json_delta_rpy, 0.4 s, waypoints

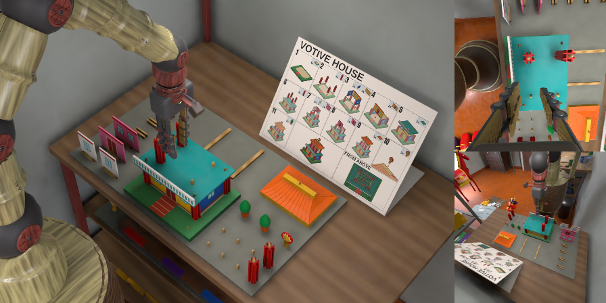R 499 19 227, 0 0 -100, 100 -7 0, 35. Base. Camera -306 -777 1461, 52 41 -75, 62 -78 0

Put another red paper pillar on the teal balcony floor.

{"arm": {"position": {"x": -9.8, "y": -140.3, "z": -33.9}, "rotation": {"roll": -0.3, "pitch": 0.1, "yaw": 0.0}}, "base": {"forward": 0.2, "left": 0.1, "turn_left": 0.0}}
